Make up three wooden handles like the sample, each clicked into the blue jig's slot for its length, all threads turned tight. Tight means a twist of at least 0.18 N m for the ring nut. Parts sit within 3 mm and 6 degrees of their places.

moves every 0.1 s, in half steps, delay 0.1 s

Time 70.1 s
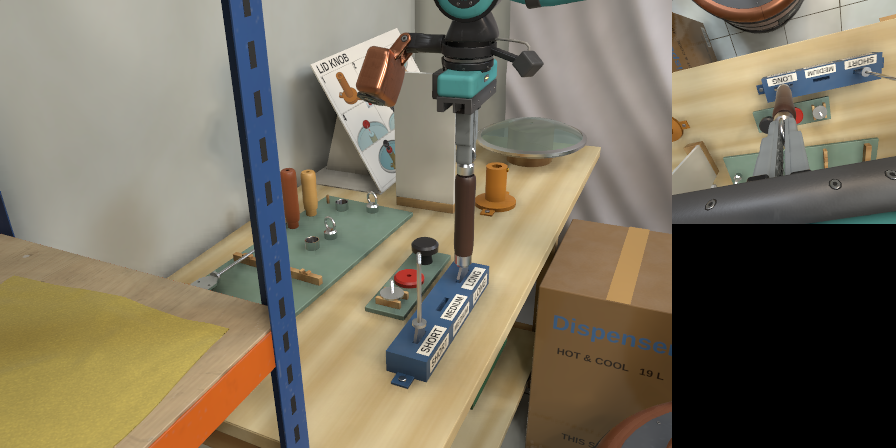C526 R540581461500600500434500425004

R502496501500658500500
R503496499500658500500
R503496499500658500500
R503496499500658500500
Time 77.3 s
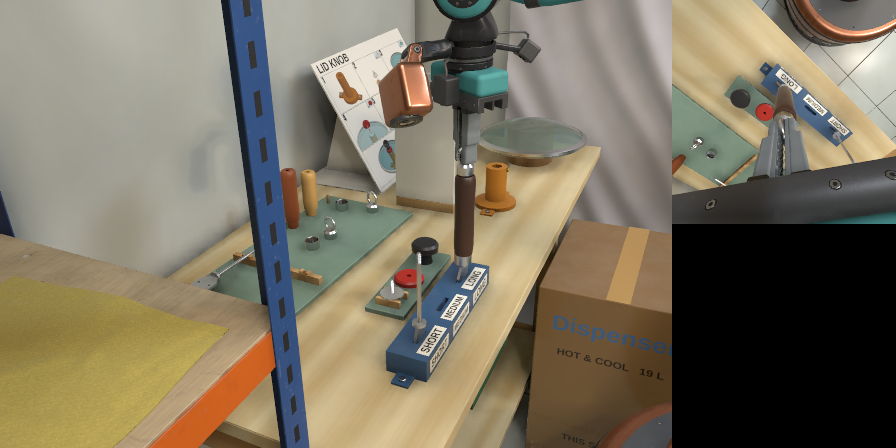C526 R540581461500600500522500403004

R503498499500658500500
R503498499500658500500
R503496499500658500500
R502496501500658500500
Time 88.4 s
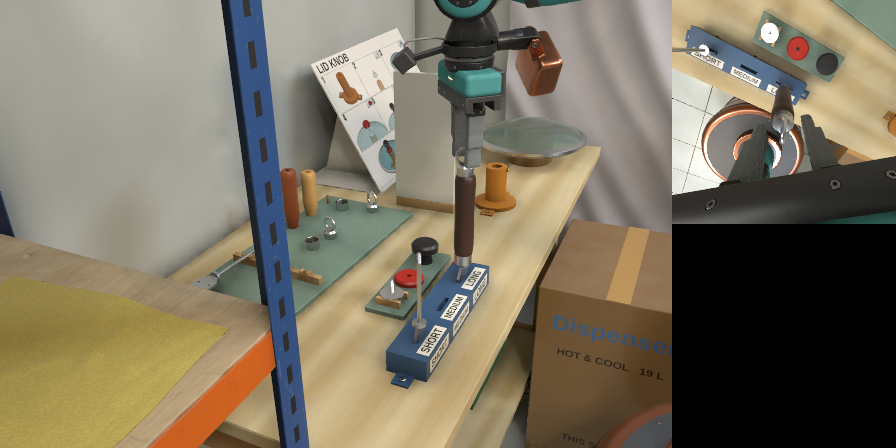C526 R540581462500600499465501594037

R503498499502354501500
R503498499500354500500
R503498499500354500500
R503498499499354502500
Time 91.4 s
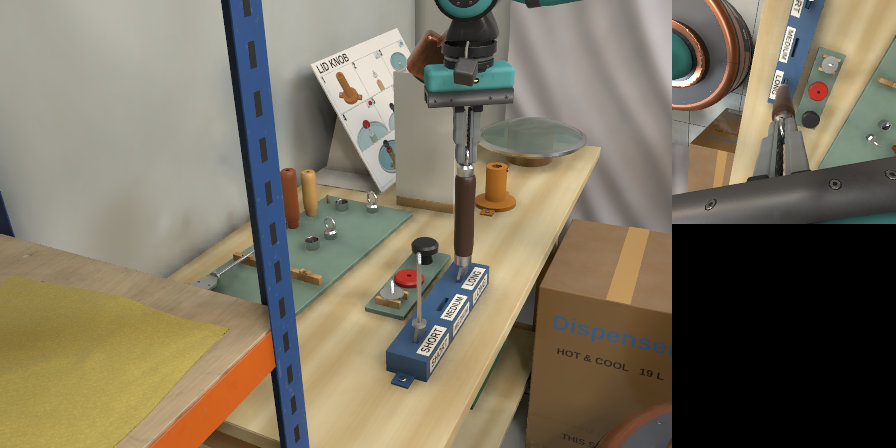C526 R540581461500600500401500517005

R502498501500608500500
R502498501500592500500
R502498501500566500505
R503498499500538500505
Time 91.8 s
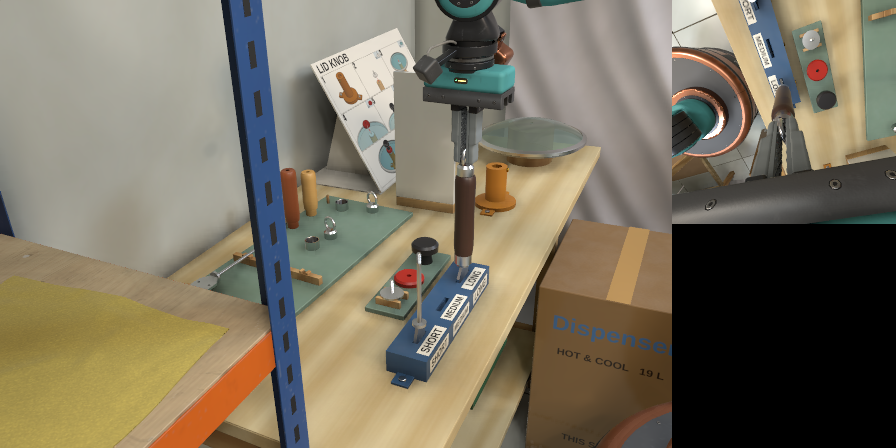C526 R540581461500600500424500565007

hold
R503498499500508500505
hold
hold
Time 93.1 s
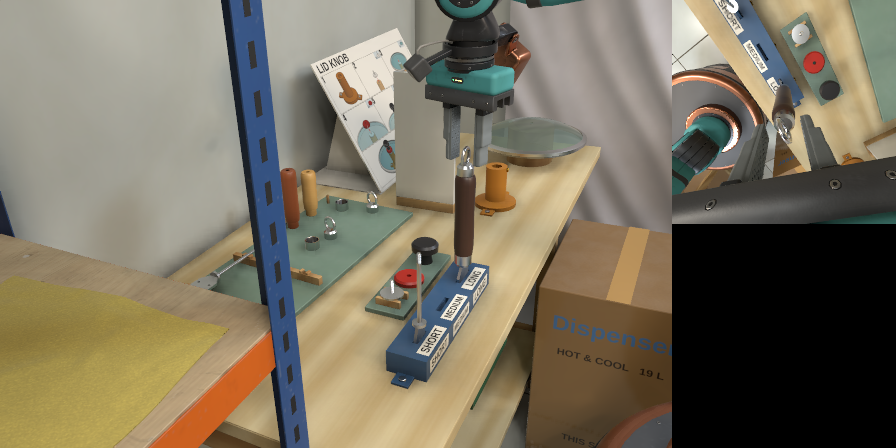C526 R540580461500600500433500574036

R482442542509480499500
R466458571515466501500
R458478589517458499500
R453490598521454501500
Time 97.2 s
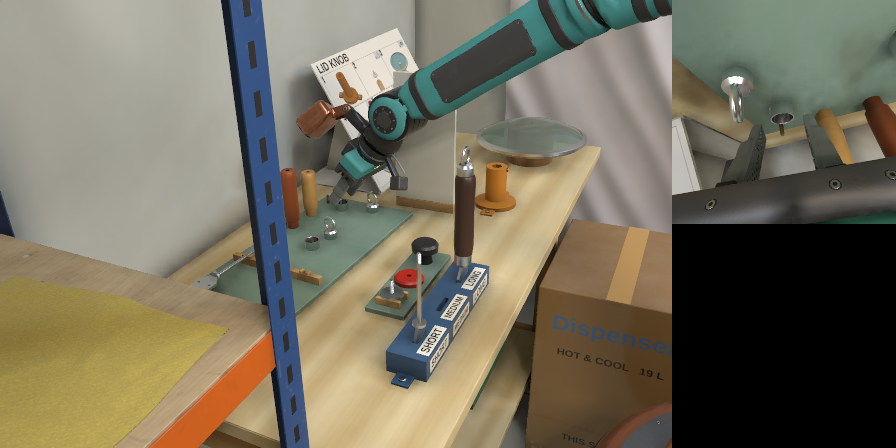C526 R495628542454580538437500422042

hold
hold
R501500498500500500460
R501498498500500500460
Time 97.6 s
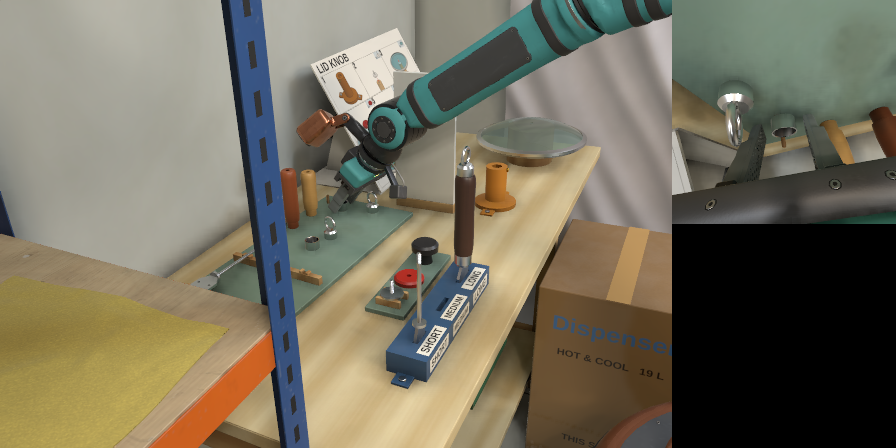C526 R494631542453580538437500422042

R501498498500500500468
hold
R503492499
R504466495
R504432487
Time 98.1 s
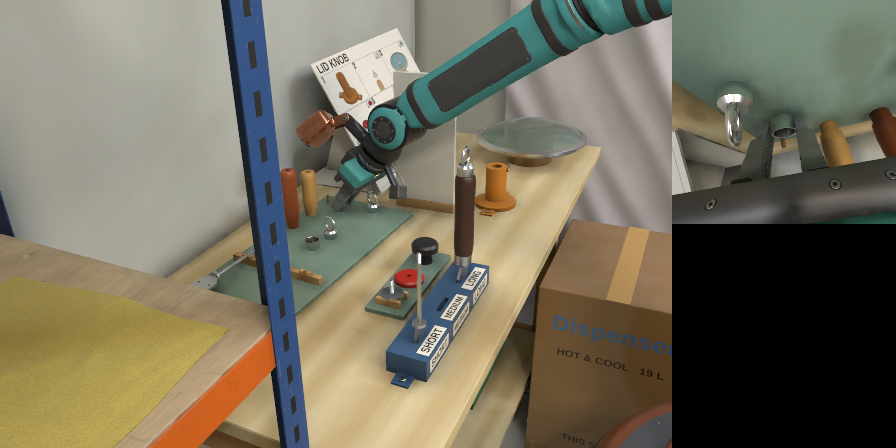C526 R494631542454580538437500422025

R510400463
R514382439
R518374420
R519370409
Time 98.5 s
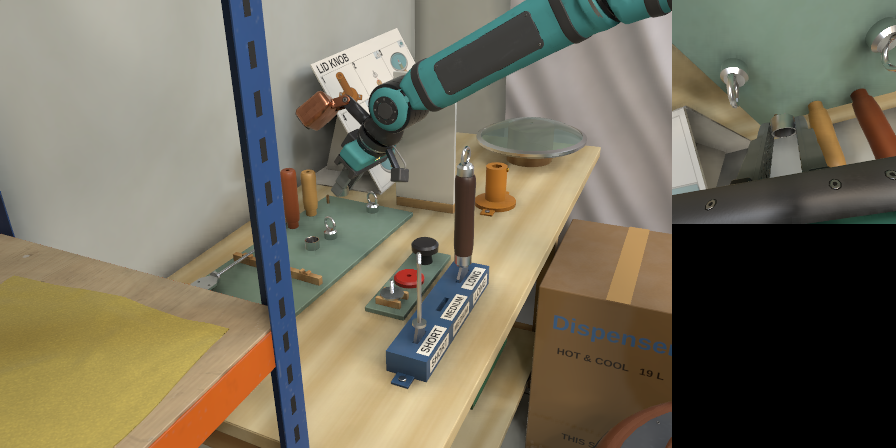C526 R495619538454580538437500422025

R520372406
R522372402
R523376398500498500500
R524382394500494500500
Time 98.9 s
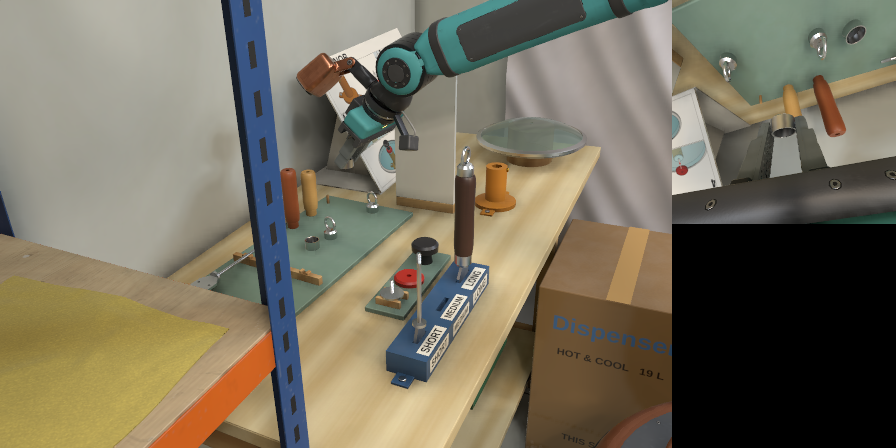C526 R498600524454580538437500422025

R524394382500484500500
R525410371500476500500
R527434359499464502500
R527458353499454502500
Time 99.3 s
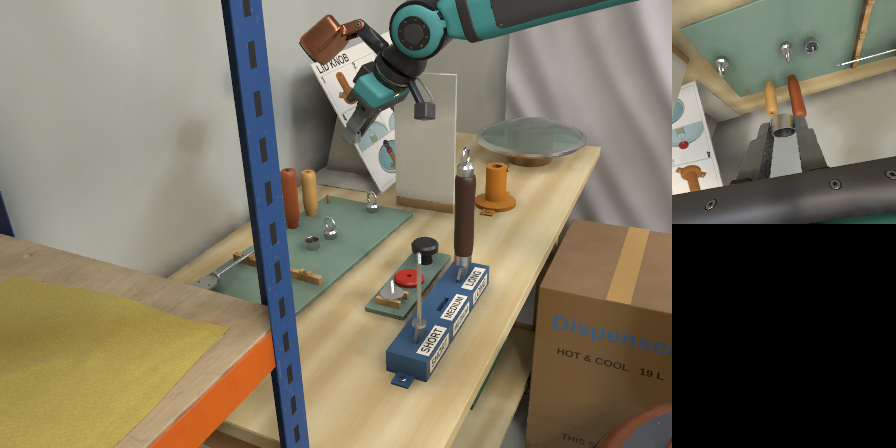C526 R502583507452580535441501419025

R528478351497448501500
R527490353498446499500
R528498351498446499500
R529502347498446499500
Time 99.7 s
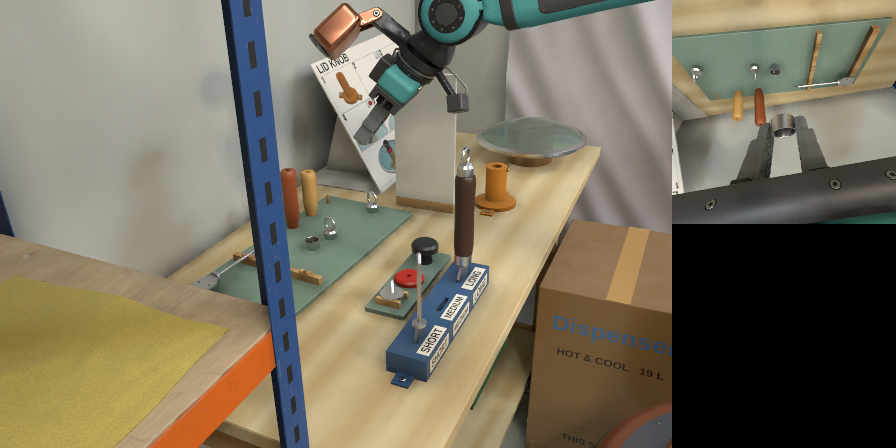C526 R506578482444580521466501406025

R531506342498452499500
R533512340498460499500
R533518340498470499500
R533524340497480501500
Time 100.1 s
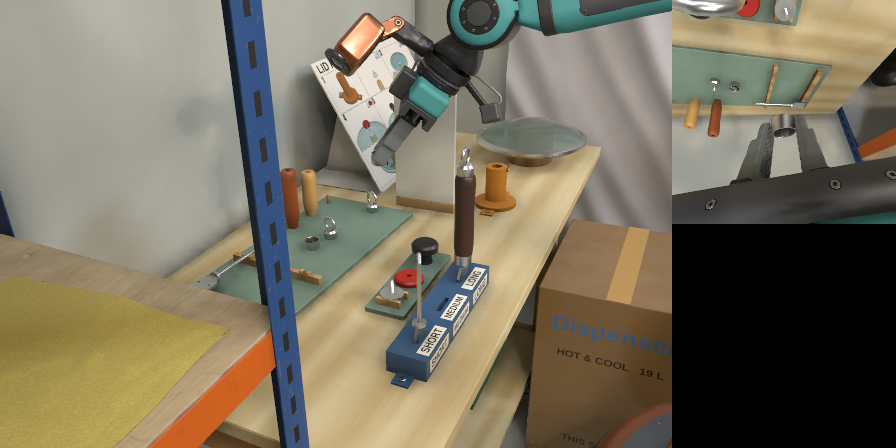C526 R511579458441580507490501401025

R535528343
R533532349
R528544370
R523554398
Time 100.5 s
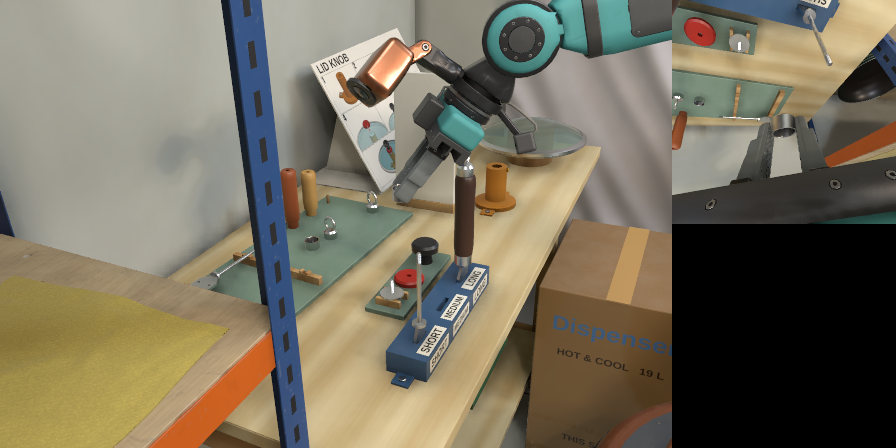C526 R516583435440580503496500400025

R515546435
R509528465500498500500
hold
R502502494
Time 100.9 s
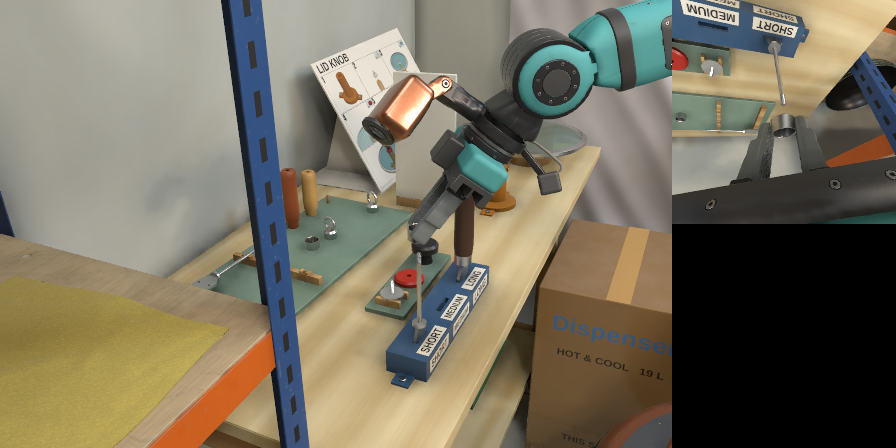C526 R518590425440580502496500400025

hold
hold
R501510498
R501520498498500499500
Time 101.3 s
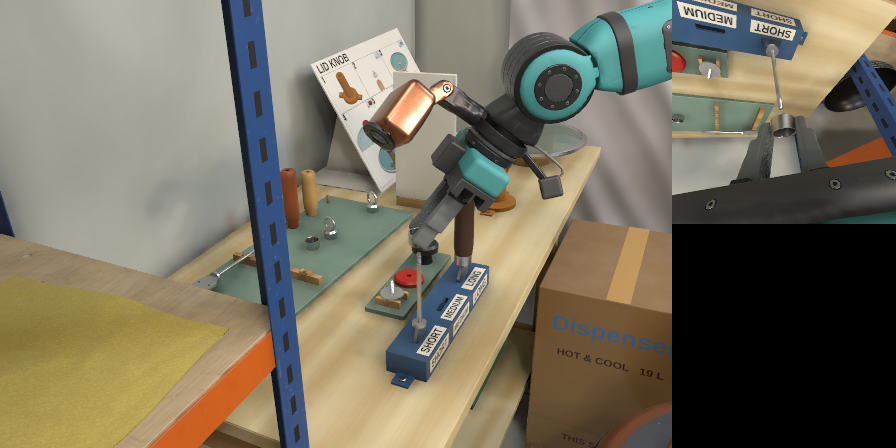C526 R518590424440580502497500400025

R500526500
R500526500
hold
R503510499
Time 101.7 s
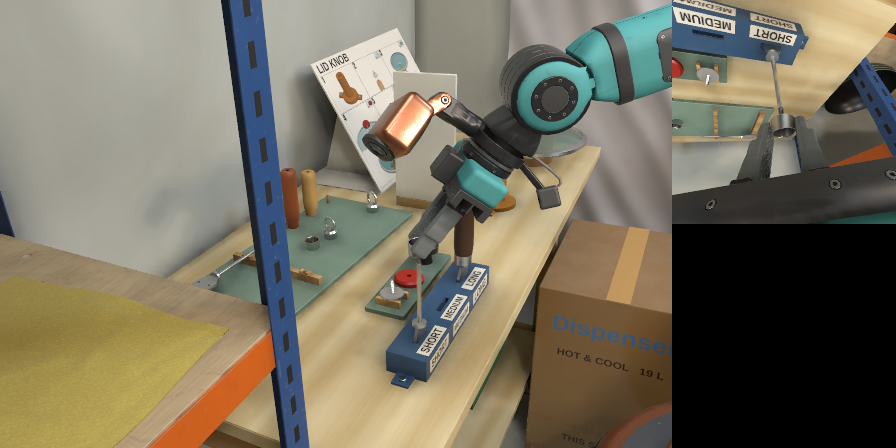C526 R518594425440580501497499400025

hold
hold
hold
R501522498
R501546498
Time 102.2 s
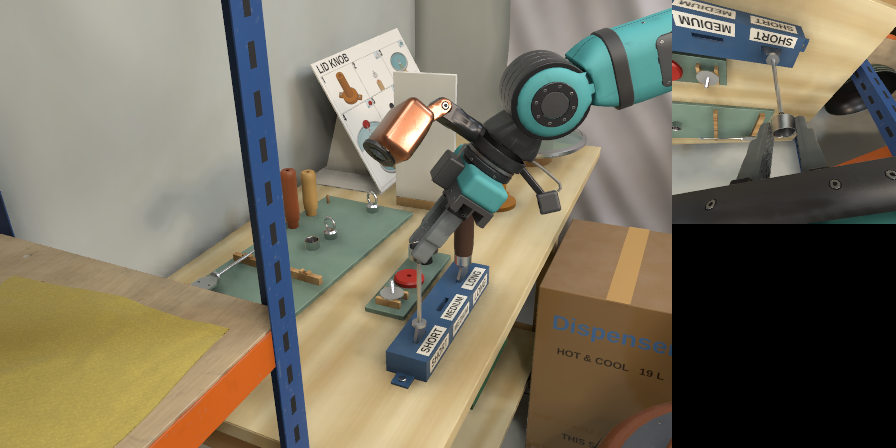C526 R518595424440580501497499400025

R501576498
R500592500
R503598499
R503592499
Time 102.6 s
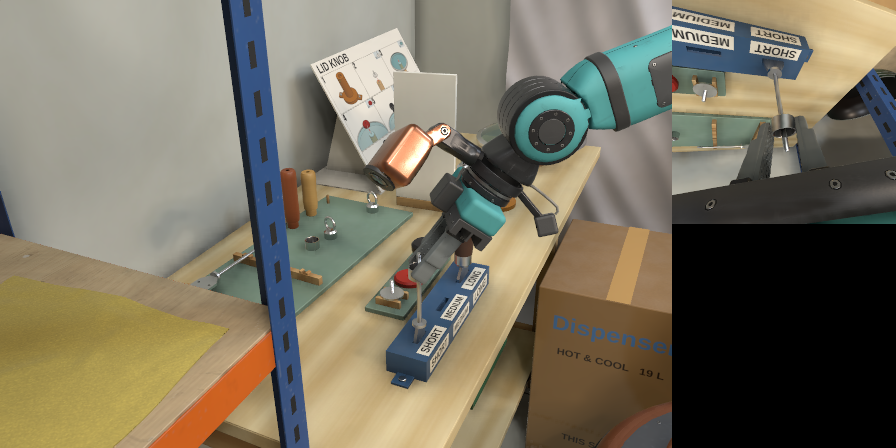C526 R518606424440580501497499400025

R503574499
R503556499
R503532499
hold
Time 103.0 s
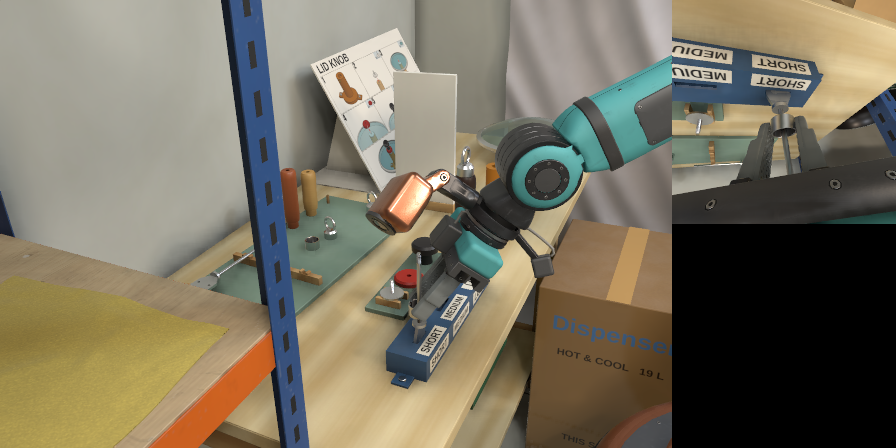C526 R518618424440580501497499400025

hold
hold
R502500501500500500517
hold
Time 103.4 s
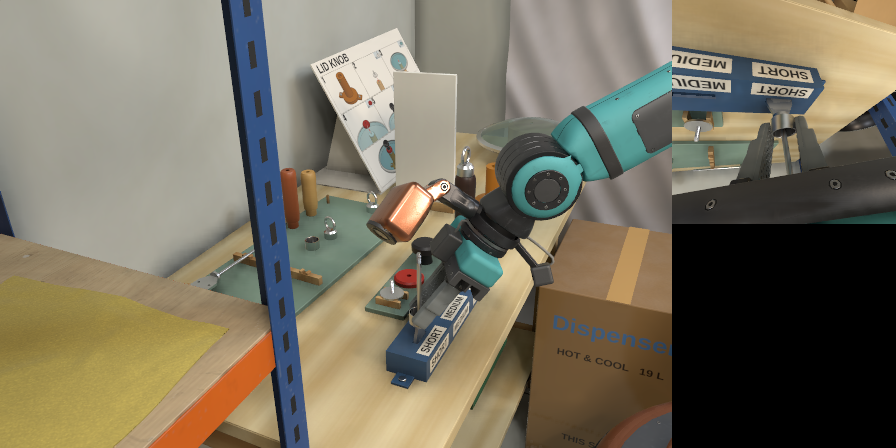C526 R518619424440580501497499400026

hold
hold
R501494498
R501472498
R501442498
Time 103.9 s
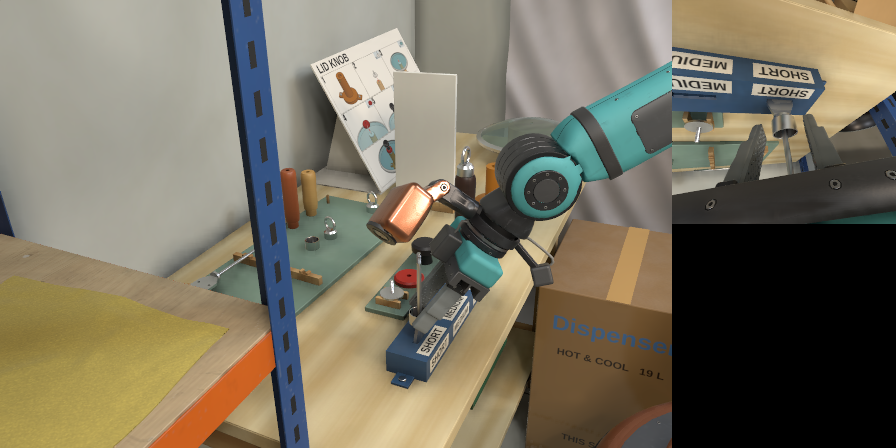C526 R518619424440580501497499400042

R503404499
R502376501
R501360503
R498358514500502500500
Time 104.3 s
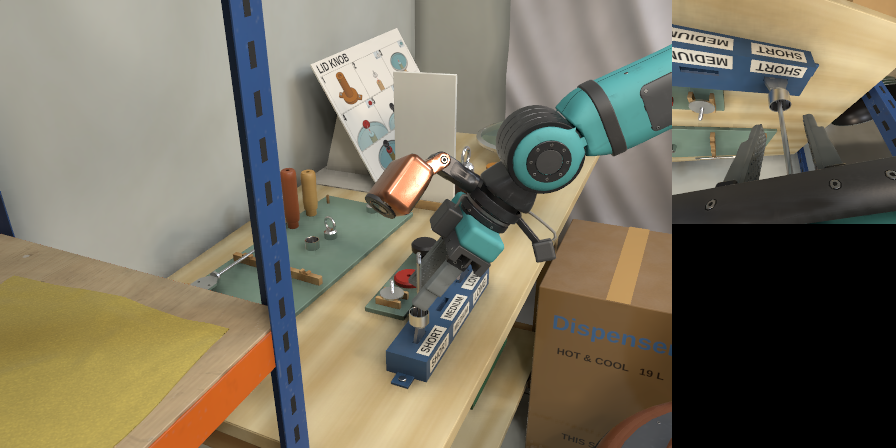C526 R518608424440580501497499400042

R489382547500506500500
R476414585500510500500
R466444617502512501500
R460460634502514501500
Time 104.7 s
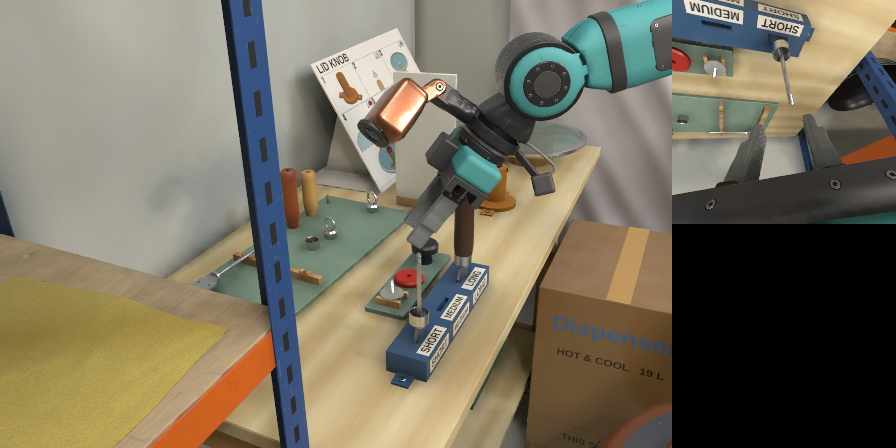C526 R516588432441580503494499400042

R460468641502514501500
R461472645502516501500
R461480645502516501500
R460484647502516501500
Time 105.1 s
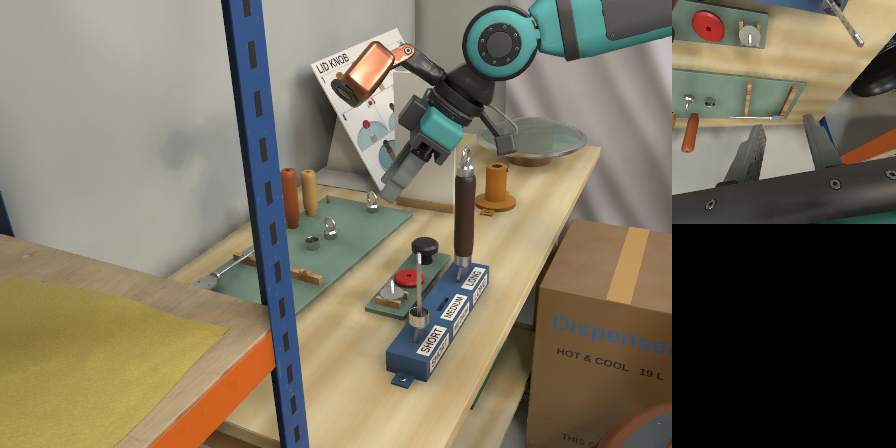C526 R510584450441580507488499401042

R460490649502516501500
R460494649502516501500
R460498647502516501500
R458502646502516501500
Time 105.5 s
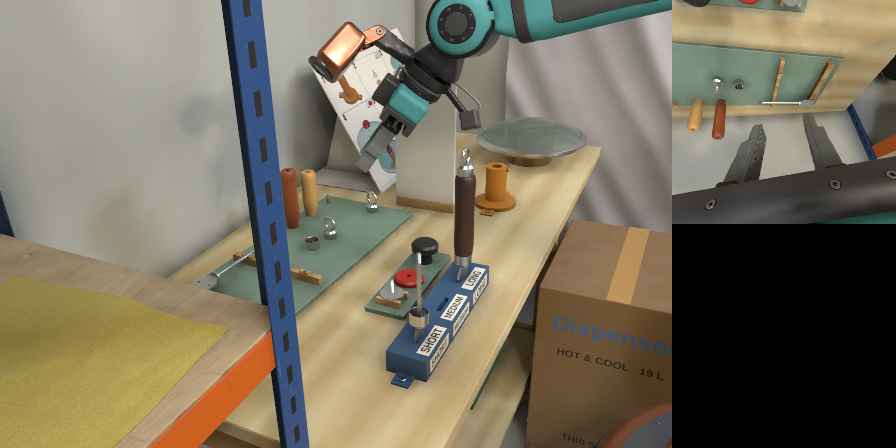C526 R503582473442580512480499402042

R458510646502516501500
R459518644502516501500
R462530643502516501500
R463540639502516501500
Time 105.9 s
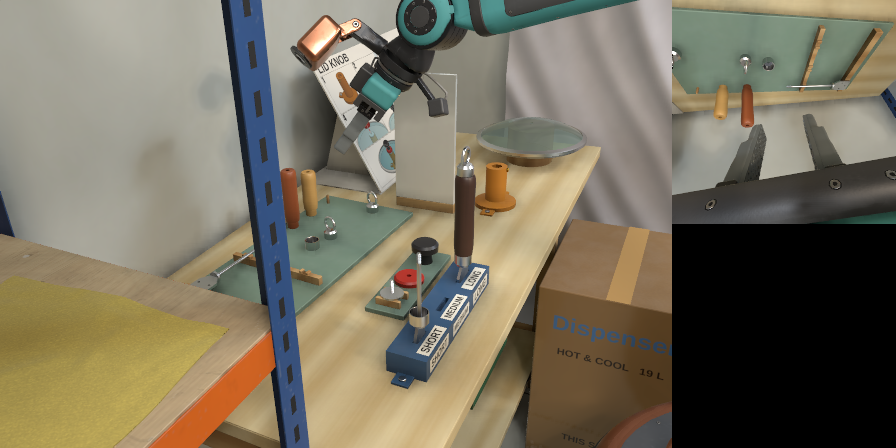C526 R496583498443580517471500404042

R463552637502516501500
R465558634502516501500
R466566630502516501500
R468570624502516501500
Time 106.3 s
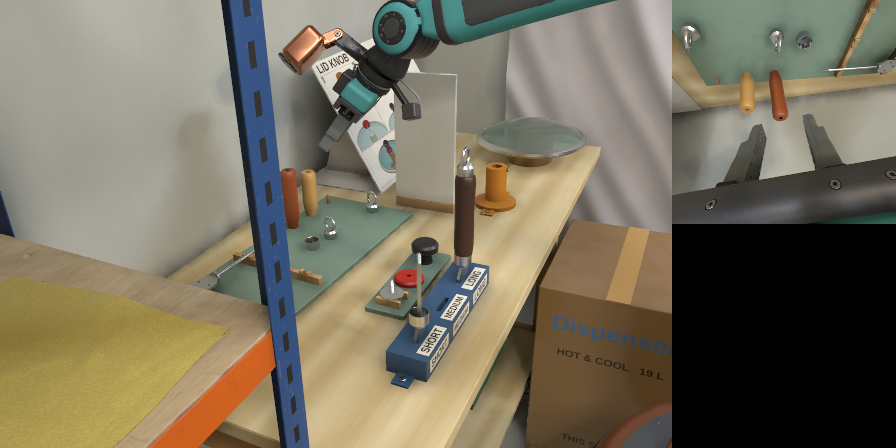C526 R490591519444580522463500407042

R475576597
R483578566500508500500
R491558533
R498532514
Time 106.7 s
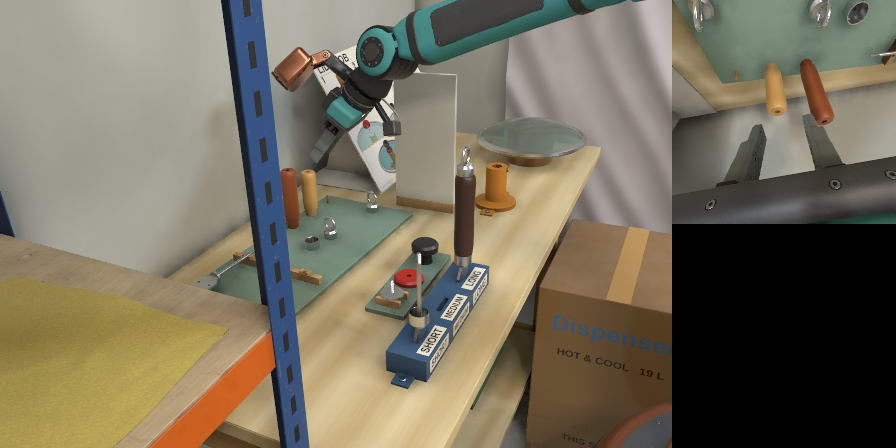C526 R486603533446580525458500409042

hold
hold
hold
R492514506
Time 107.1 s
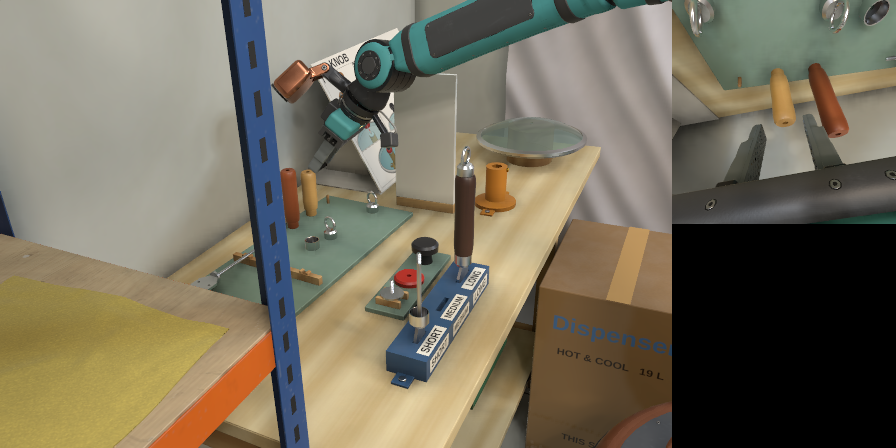C526 R485606534446580525457500410042

R482530511
R472546514
R470550515502500501500
R472544514
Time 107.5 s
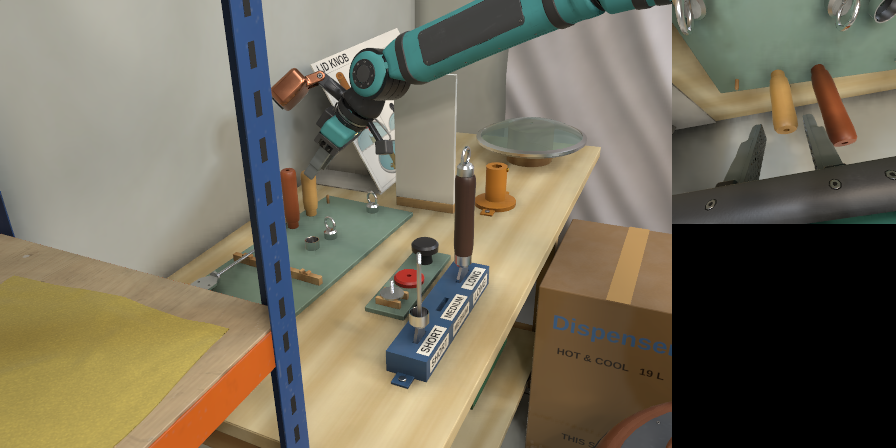C526 R483611536446580525457500410042

R477532512
R485520506
hold
hold
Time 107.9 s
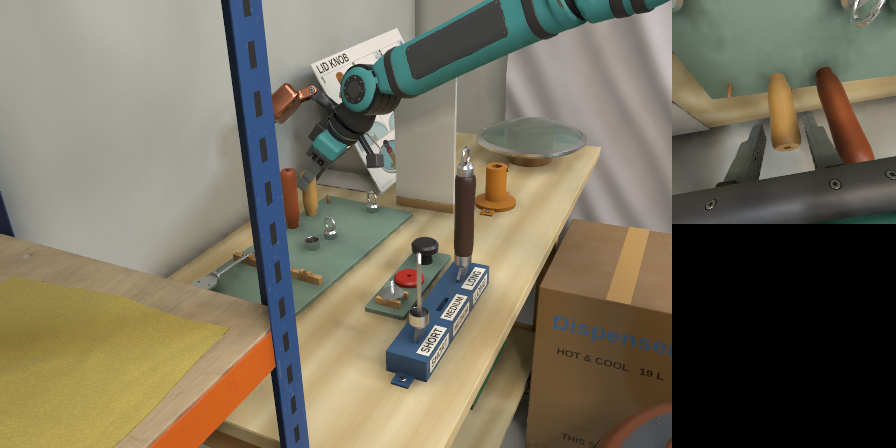C526 R479616538446580526457500410042

R502498501500500500460
R502498501500500500460
R502498501500500500471
hold
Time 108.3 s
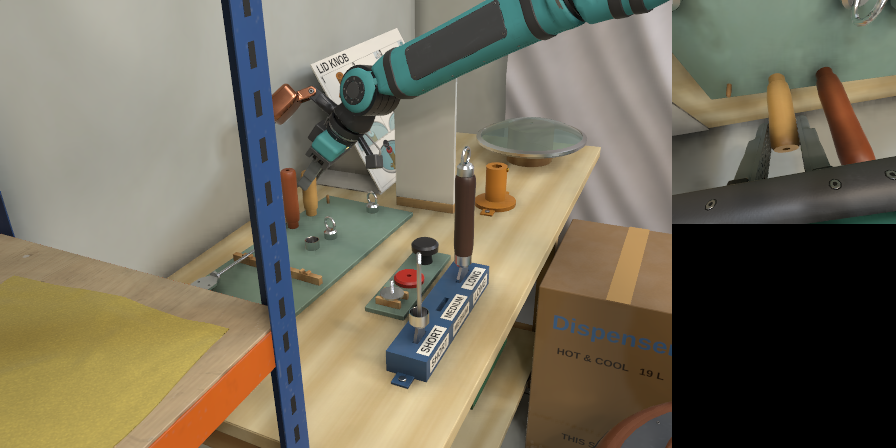C526 R479617538446580526457500410028

R503494499
R503472499
R503444499
R503416490
R507402477500498500500
R517396449499494502500
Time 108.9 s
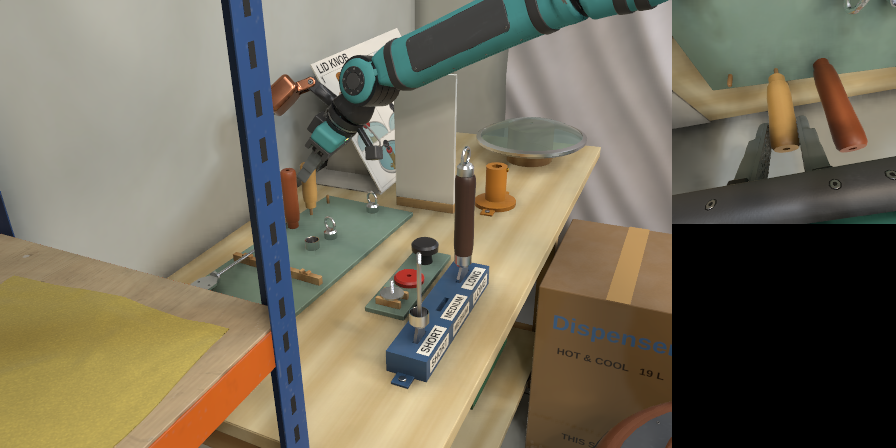C526 R479609537446580526457500410028

R527394423500490500500
R535390400500488500500
R538392390500486500500
R539394387500486500500
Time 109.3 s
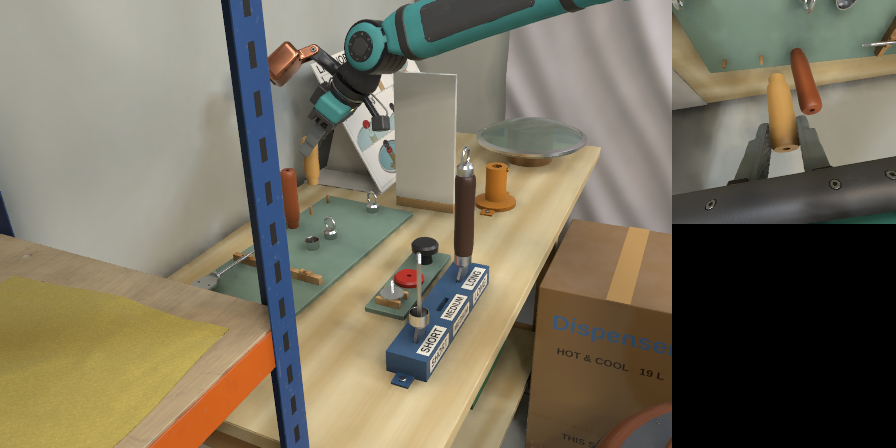C526 R483593526445580524461501408028

R540400383497484501500
R545408376498484499500
R545422368498484499500
R548440360500484500500
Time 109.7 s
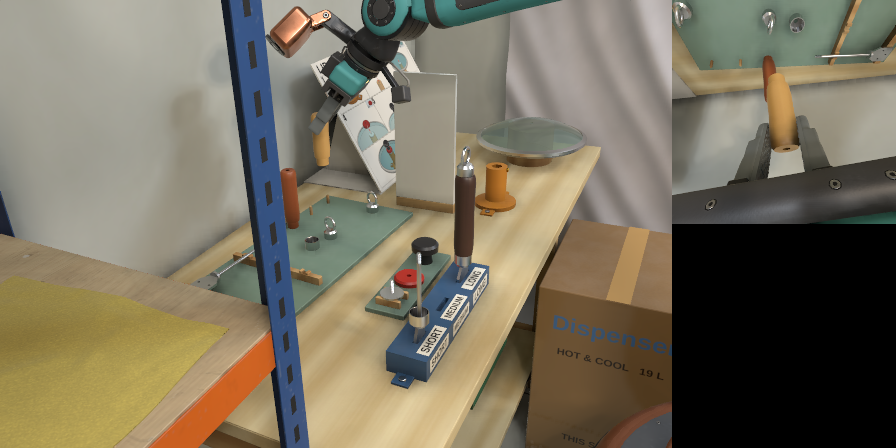C526 R488580511443580520468500405028

R550458354500486500500
R552474353500486500500
R554486349498486499500
R554492349497484501500
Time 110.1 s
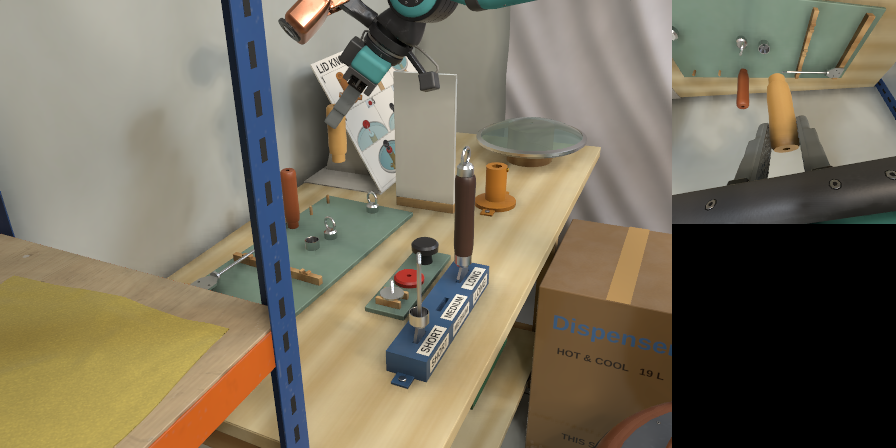C526 R495572489442580516475501403028

R554496349498484499500
R554498349498484499500
R552498347498484499500
R552498347498486499500
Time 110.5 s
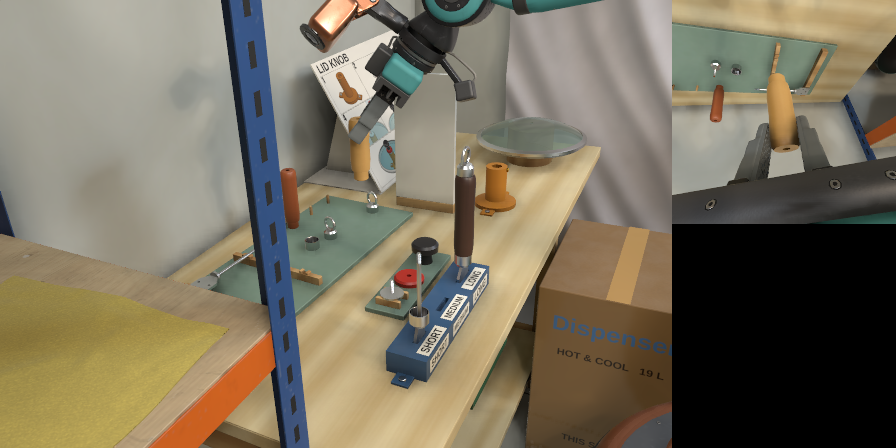C526 R504571463441580510484501401028

R554498347500486500500
R554498347500486500500
R553502351497484501500
R544516371497486501500
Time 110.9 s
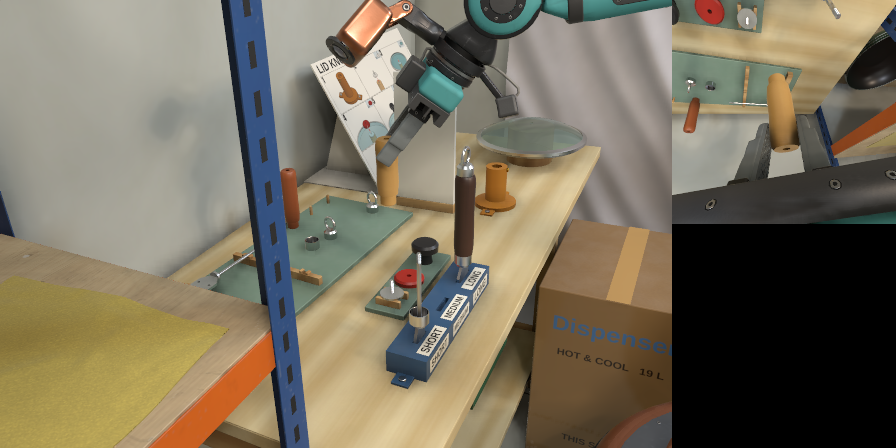C526 R512571440440580506491501400028

R535530400
R521530435498494499500
hold
hold
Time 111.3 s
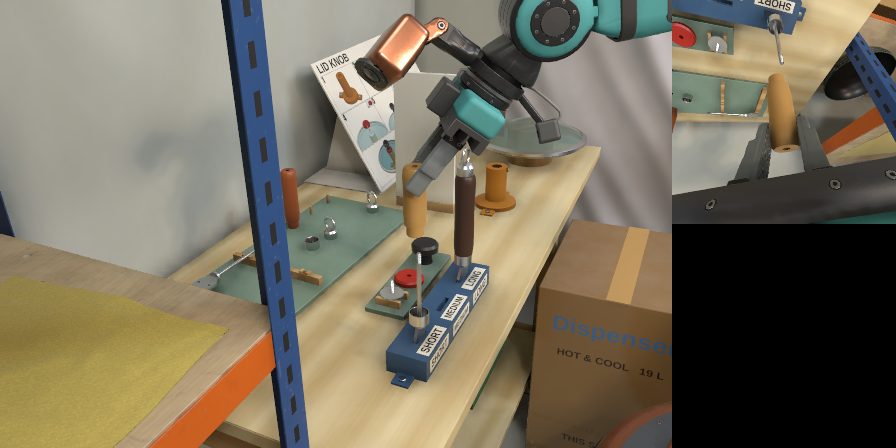C526 R517575426440580503496500400028

hold
hold
R503510499
R503520499502500501500
